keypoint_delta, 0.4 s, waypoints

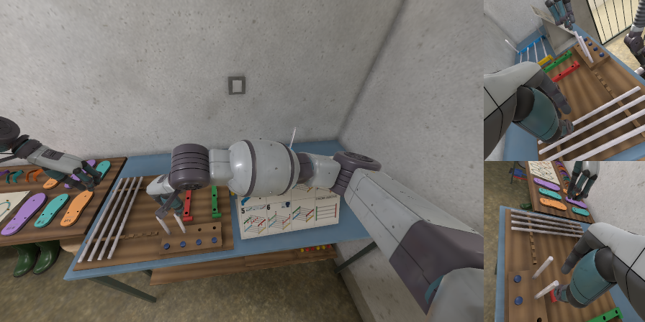R -223 480 284, 0 100 -1, -89 0 46, 12, tips 21 35 153, 23 80 155, 9 54 93. L -569 485 378, 0 100 -1, -99 0 -12, 12, tips 21 -42 153, 29 -74 155, 6 -74 154. Base. Head -7 43. Camera 689, 0 69 73, 100 0 0

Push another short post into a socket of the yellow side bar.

R501505500496501503504501499t500501500i500500500m500500500 L500500500505501500496501499t500499499i500500500m500500499 B500500500
